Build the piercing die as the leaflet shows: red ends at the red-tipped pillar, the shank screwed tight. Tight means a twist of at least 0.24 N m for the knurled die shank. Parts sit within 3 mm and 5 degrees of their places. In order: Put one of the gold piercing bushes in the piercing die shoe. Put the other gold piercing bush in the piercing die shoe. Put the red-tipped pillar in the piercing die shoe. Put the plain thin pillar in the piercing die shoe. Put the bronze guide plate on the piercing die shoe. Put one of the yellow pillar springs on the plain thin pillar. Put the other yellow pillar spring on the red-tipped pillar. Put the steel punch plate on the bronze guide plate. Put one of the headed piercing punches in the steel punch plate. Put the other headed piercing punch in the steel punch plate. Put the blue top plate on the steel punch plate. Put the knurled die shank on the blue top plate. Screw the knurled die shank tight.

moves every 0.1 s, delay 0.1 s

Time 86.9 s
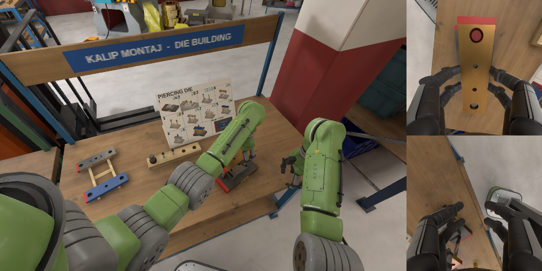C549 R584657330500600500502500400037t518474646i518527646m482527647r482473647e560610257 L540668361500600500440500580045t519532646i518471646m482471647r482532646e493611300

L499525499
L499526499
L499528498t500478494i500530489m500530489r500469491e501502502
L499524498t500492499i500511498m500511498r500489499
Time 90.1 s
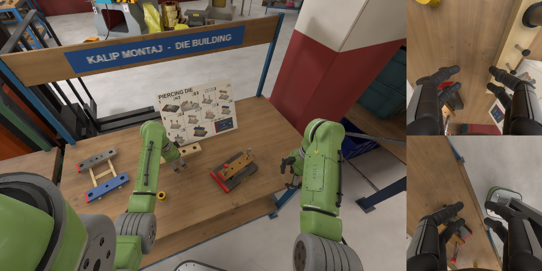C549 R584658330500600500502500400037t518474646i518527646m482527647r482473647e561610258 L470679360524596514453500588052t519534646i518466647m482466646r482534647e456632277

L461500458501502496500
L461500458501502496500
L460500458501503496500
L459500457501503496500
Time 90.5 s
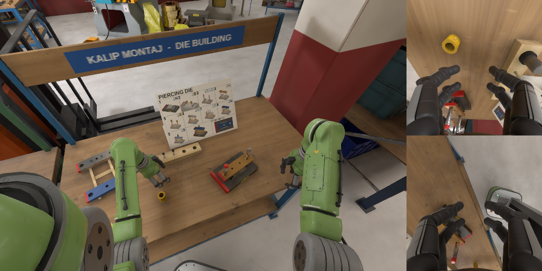C549 R584658330500600500502500400037t518474646i518527646m482527647r482473647e561610258 L454679342531594515456500590052t519534646i518466647m482466646r482534647e455634261

L460500457502503496500
L460500458501503496500
L460500458501503496500
L459500458501503496500
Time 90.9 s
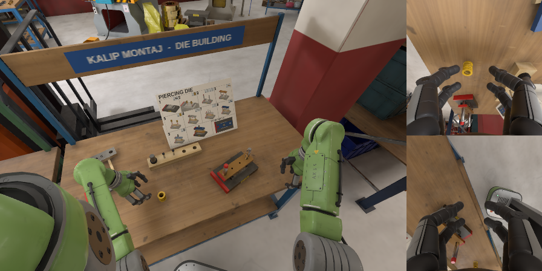C549 R584658330500600500502500400037t518474646i518527646m482527647r482473647e561610259 L437679325538591517460500592052t519534646i518466647m482466646r482534647e457633253

Re500499500 L459501457501503496500e498498505
Re500500500 L459501458501503496500e493491508
L460500459500503496500
L462501460500503496500
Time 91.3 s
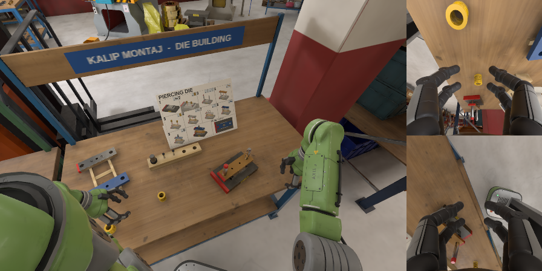C549 R584659330500600500502500400037t518474646i518527646m482527647r482473647e561612258 L421680308544588518463499593052t519534646i518466647m482466646r482534647e457632253

L470509469500503496500
L480515479500502497500
L491516489
L497513496
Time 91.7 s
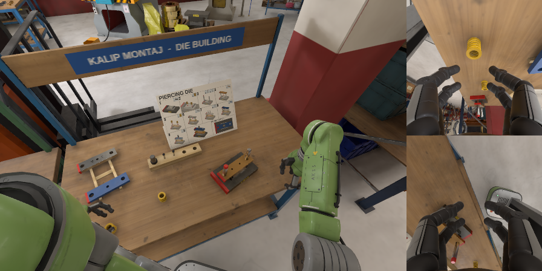C549 R584659331500600500502500400037t518474646i518527647m482527647r482473647e561612259 L410684297550585518466500594052t519534646i518466647m482466646r482534647e451629257

L500507499
hold
hold
hold
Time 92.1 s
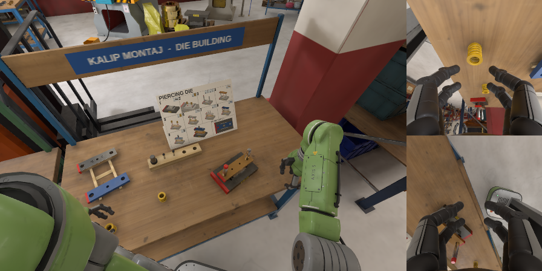C549 R584659330500600500502500400037t518474646i518527647m482527647r482473647e561612258 L410687297549585517466500594052t519534646i518466647m482466646r482534647e450631257

Le498489501
Le498489501
hold
L501500499
hold
L501500499
hold
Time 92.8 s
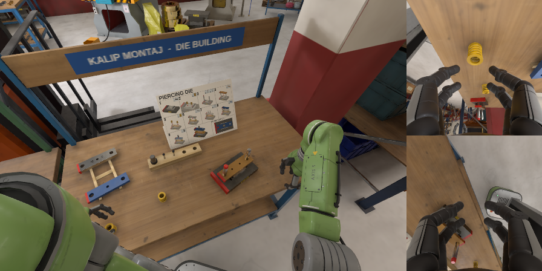C549 R584659330500600500502500400037t518474646i518527647m482527647r482473647e561612259 L410687297549585517466500594052t519534646i518466647m482466646r482534647e450631257

Le498490501
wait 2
L501506499
L501512499
L501516500e500507500
L500516500
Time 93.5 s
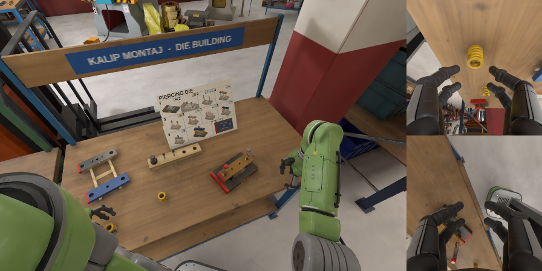C549 R584659331500600500502500400037t518474646i518527647m482527647r482473647e561612259 L410690297549585517466500594052t519534646i518466647m482466646r482534647e450633257

L501514499
L500511499
L501507499
L500502499
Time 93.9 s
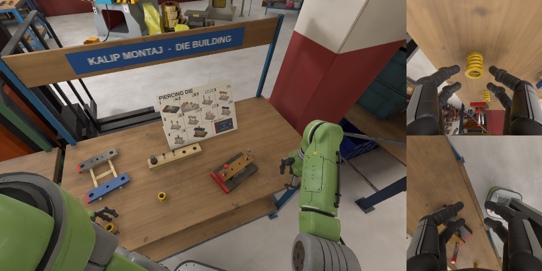C549 R584659330500600500502500400037t518474646i518527646m482527647r482473647e561612258 L411696297549585517466501594052t519534646i518466647m482466646r482534647e450636257

hold
hold
Lt500495500i500506500m500505501r500494500
Lt500489500i500511500m500511501r500489500
Lt500488500i500512500m500512500r500488500
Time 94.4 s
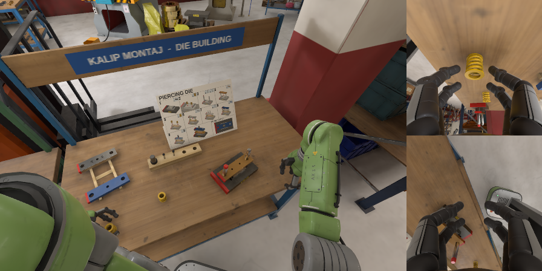C549 R584659330500600500502500400037t518474646i518527647m482527647r482473647e561612259 L410696297549585517466500594048t519532646i518468647m482468647r482531647e450636257

Lt500489500i500512500m500512500r500489500
Lt500496499i500507498m500506498r500493498
Lt500493497i500512495m500511496r500489496
Lt500488495i500520492m500515493r500484493
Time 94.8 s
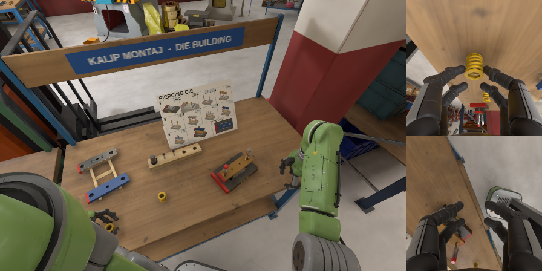C549 R584659330500600500502500400037t518474646i518527647m482527647r482473647e561612259 L410696297549585517466500594030t519523647i518477647m482481646r482519646e450636257

Lt500487495m500514494
Lt500485495i500520493m500511496r500489496
Lt500489497i500514496m500499501r500501501e500503500
Lt500493499i500508499m500493504r500507504e499508501
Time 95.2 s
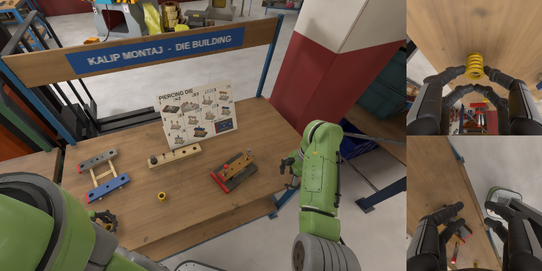C549 R584659330500600500502500400037t518474646i518527646m482527647r482473647e561612258 L411696297549585517466500594027t519522646i518479646m482493641r482506641e451636257

L501494499
L503484501i500509498
L513480508t500494498m500499500r500501500
L526479518
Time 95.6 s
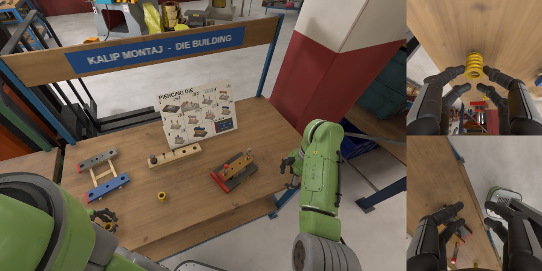C549 R584659330500600500502500400037t518474646i518527647m482527647r482473647e561611258 L411692298549586517466500594028t519522647i518477647m482487644r482513644e451636256

L538482526t500492497i500512496m500502499r500498499
L543484529t500491497i500514496m500504499r500496499
L545486531t500489496i500516495m500505498r500494498
L545487532t500488496i500518494m500506498r500493498
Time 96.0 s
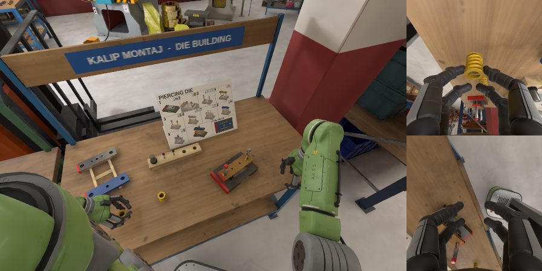C549 R584659331500600500502500400037t518474646i518527647m482527647r482473647e561611259 L427685309548586517466501594028t519522646i518478647m482489643r482510643e458633253

L545487532t500487495i500520493m500506497r500494497
L545486532t500486495m500505498r500495497
L546486532t500487495r500497498
L546487532i500519493m500503499
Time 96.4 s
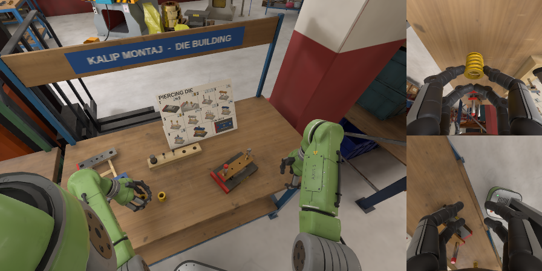C549 R584659330500600500502500400037t518474646i518527646m482527647r482473647e561611259 L446679323548586517466501594027t519521646i518478647m482493642r482506641e460633250

L546486532
L500499499500500500500
hold
hold
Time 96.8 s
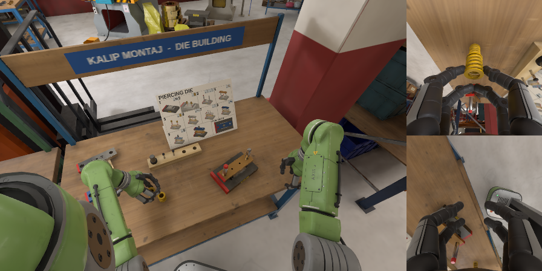C549 R584659330500600500502500400037t518474646i518527647m482527647r482473647e561611258 L451677327548586517466500594027t519521646i518478647m482493642r482506642e459633250

hold
hold
L502497507
L504493517
L500500499
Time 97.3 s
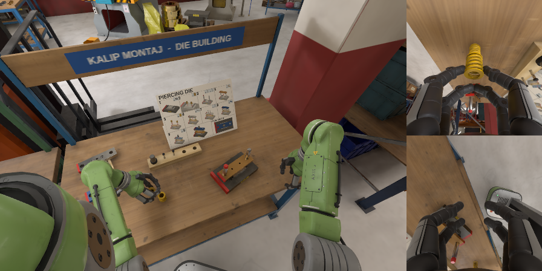C549 R584659330500600500502500400037t518474646i518527646m482527647r482473647e561611258 L452678328548586517466501594027t519521646i518478647m482493642r482506642e459633250

hold
L500499498
hold
hold
hold
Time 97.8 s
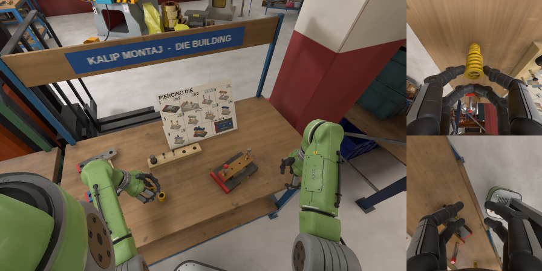C549 R584659330500600500502500400037t518474646i518527646m482527647r482473647e561611258 L451677327548586517466500594027t519521646i518478647m482493642r482506642e459633250

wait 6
L491504511
L484507522
L486504519501500500500
L494502507
hold
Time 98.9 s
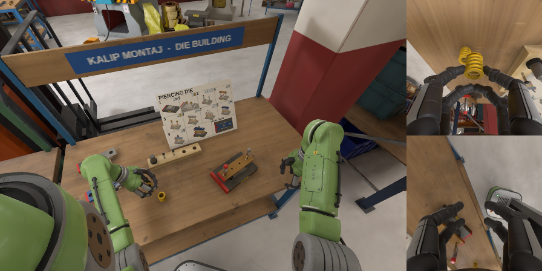C549 R584659330500600500502500400037t518474646i518527646m482527647r482473647e561611258 L447679334549586517466501594027t519521646i518478647m482493642r482506642e455634257

hold
hold
hold
L504496507
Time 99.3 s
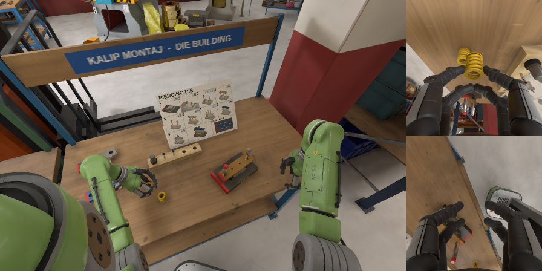C549 R584659330500600500502500400037t518474646i518527647m482527647r482473647e561611258 L447680334548586517466500594027t519521646i518478647m482493642r482506642e455634257

L508493516
L514488524
L520485528
L526482529
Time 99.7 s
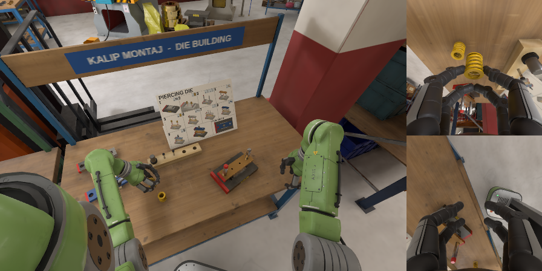C549 R584659330500600500502500400037t518474646i518527647m482527647r482473647e561611258 L450677340548586517466500594027t519521646i518478647m482493642r482506642e453633260

L530482528
L536481525
L542480522
L546480517
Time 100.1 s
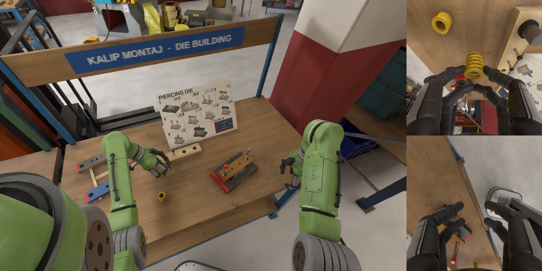C549 R584659330500600500502500400037t518474646i518527647m482527647r482473647e561611258 L463670352548586517466500594027t519521646i518478647m482493642r482506642e452631268

L549480513
L549481511
L549481511
L549481511
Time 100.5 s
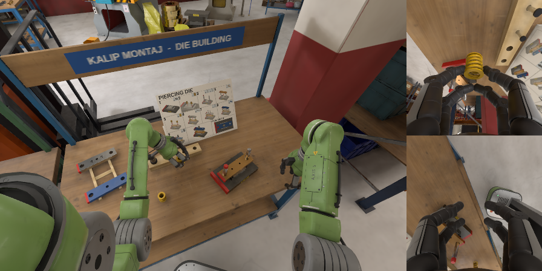C549 R584659330500600500502500400037t518474646i518527647m482527647r482473647e561611258 L482663358548586517466500594027t519521646i518478647m482493642r482506642e455629273

L549481510
L550482510
L551483510
L551486510501500499500
